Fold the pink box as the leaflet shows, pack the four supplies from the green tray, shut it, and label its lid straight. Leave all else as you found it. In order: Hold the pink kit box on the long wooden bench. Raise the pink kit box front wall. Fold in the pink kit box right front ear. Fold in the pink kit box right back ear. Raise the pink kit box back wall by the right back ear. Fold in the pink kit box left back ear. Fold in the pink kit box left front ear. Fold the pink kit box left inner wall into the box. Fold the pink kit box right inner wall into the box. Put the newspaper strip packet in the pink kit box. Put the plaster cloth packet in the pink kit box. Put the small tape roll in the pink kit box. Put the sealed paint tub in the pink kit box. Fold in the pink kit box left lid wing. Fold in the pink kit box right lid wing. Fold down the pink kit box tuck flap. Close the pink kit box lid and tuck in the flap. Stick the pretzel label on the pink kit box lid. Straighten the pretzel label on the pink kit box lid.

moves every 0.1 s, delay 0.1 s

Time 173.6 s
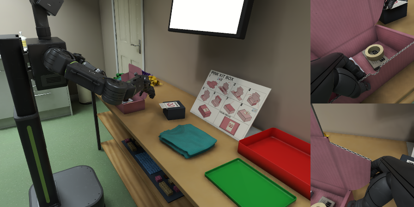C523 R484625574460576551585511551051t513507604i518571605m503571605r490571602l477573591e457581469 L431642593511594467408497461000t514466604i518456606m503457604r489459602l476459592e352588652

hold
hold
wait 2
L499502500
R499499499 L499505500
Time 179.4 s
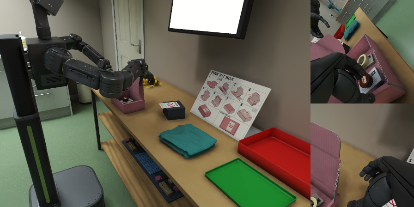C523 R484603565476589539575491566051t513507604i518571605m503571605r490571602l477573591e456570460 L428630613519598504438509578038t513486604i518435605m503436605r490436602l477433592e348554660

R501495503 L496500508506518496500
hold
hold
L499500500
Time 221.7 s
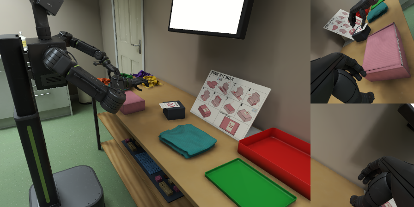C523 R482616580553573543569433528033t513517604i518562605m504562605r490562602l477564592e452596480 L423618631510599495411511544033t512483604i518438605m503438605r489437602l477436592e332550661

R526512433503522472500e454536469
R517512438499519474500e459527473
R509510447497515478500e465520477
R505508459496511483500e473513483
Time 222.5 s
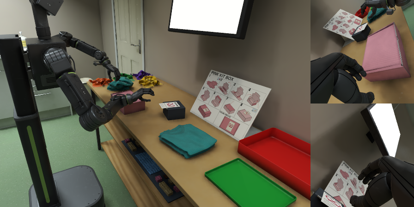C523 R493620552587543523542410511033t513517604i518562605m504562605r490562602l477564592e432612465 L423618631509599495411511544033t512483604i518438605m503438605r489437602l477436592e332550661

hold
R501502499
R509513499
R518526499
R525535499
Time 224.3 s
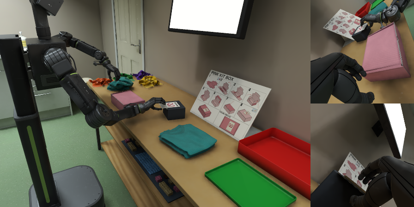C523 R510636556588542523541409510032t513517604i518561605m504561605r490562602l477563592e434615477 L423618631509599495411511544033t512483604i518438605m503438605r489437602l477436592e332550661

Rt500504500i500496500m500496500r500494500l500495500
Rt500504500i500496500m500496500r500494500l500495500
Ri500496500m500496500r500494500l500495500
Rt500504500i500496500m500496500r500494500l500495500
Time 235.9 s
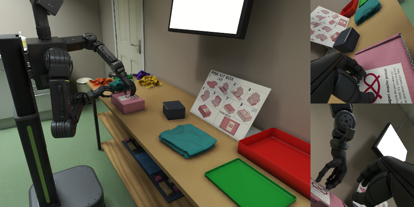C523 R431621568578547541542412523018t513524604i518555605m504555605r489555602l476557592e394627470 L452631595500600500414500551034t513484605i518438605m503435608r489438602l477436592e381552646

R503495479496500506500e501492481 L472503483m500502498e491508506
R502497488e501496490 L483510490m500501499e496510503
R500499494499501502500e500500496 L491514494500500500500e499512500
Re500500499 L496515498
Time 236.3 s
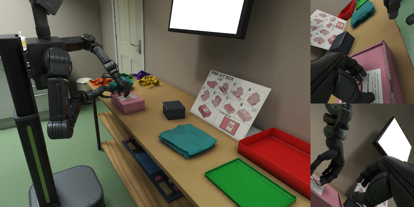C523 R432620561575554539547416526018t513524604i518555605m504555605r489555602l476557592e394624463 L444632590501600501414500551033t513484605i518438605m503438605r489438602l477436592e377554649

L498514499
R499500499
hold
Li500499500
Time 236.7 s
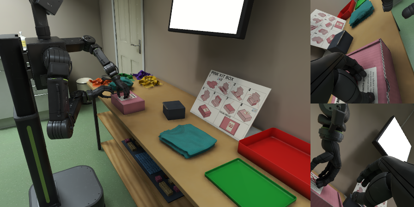C523 R431620561575554538548416526018t513524604i518555605m504555605r489555602l476557592e394624462 L444635589502600501414501551033t512484605i518439605m503439605r489438602l477436592e377556649

hold
hold
Lt501499500m501499501
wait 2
Lm500498501
Rt500497500i500502500m500502500r500503500l501502500 Lt501501500i499496501m500496501r500498500l500498500
Rt500492500i500508500m500508500r500508500l501508500 L499501500t501507500i499490501m500489501r500492500l501494500
Rt500487500i500513500m500513500r500513500l501510500 L499494500t501515499i499482500m501481500r500487500l500487499
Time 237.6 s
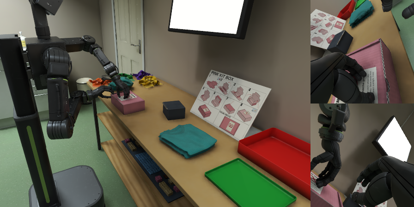C523 R432620561575554538548416526021t512523604i518556605m504556605r489556602l477558592e395624463 L444635589502600501414501551033t512484604i518438605m503438605r489437602l477435592e378556649

Rt500483500i500517500m500517500r500516500l500514500 L500484500t501523499i500473499m501475500r500484500l500485497
Rt500482500i500517500m500518500r500518500l499517498 L500474501t500518499i500474496m501473497r500484500l500486496
R500498495t500482500i500515500m500517500r500516500l499516496 L494468510500500499500t499509500i501491499m499490499r500490500
R500498490i500511500r500512500 L487468524499500498500i500502501m499501500
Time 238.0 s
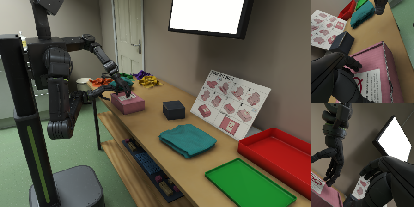C523 R432620561575554538548416526060t512503605i518576605m504576605r489576603l476577591e394624463 L444630590501600501414500551081t513506604i517410603m504409604r489417602l477418589e377554649

R501497485l500505498 L479472540498500498500m499507502e461472519
R502497481 L475476553497500497500i500504501m500505501e449476522
R503496478 L472479560497500497500e438489524
R503495477 L470480563497500497500e428502524
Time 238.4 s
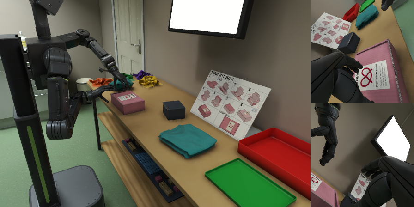C523 R432619557575554538548416526078t512494604i518584605m504584605r489585603l476584588e395622459 L438622602504600499414504551079t512506604i517415605m503415605r489415602l477416588e367546654

R503495477e501485477 L469481564497500496500
R503496477e494485477 L469481563497500496500
R502496482e492487482 L476485548
Re494493489 L485491529
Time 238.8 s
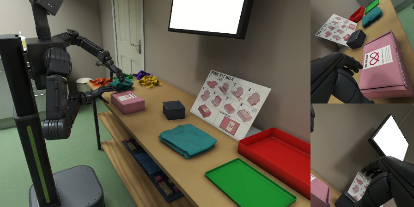C523 R434618550575554538548416526078t512494604i518584605m504584605r489585603l476584588e396618452 L429616621508600496414509550078t512506604i517415605m504415605r489415602l477416588e345547661

hold
hold
hold
L499499500500500500500
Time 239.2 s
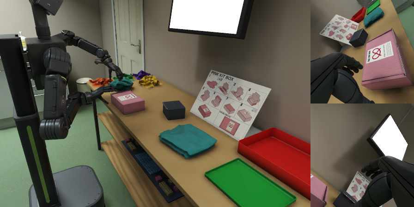C523 R434617548575554538548416526078t512494604i518584605m504584605r489585603l476584588e395616449 L426615626509600495414510550078t512506604i517415605m504415605r489415602l477416588e337548661

hold
hold
hold
hold
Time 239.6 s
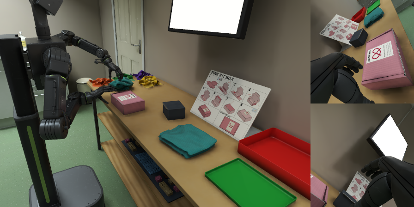C523 R434617548575554538548416526078t512494604i518584605m504584605r489585603l476584588e395616449 L426614626509600495414510550078t512506604i517415605m504415605r489415602l477416588e337548661

hold
hold
hold
hold
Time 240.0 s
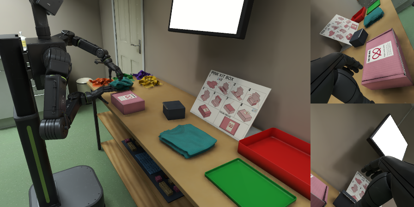C523 R434617548575554538548416526078t512494604i518584605m504584605r489585603l476584588e395616449 L426615626509600495414510550078t512506604i517415605m504415605r489415602l477416588e337548661

hold
hold
hold
hold
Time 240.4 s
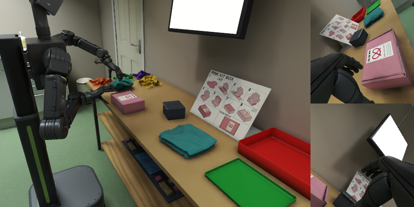C523 R434617548575554538548416526078t512494604i518584605m504584605r489585603l476584588e395616449 L426615626509600495414510550078t512506604i517415605m504415605r489415602l477416588e337548661

done
